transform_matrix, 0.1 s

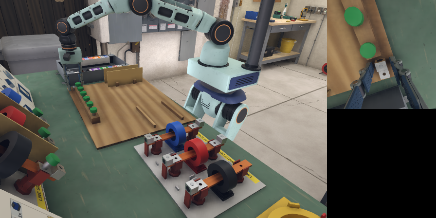R 601 -357 35, 0 0 -100, 99 -13 0, 42. Base. Camera 816 727 491, -50 -72 -48, -83 55 5
matrix: 0.132 0.991 0.000 0.601 0.991 -0.132 0.001 -0.357 0.001 0.000 -1.000 0.035; gripper: 0.042
base: 0.000 0.000 0.000

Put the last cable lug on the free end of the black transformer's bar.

matrix: 0.132 0.991 0.001 0.600 0.991 -0.132 0.001 -0.356 0.001 0.001 -1.000 0.035; gripper: 0.002
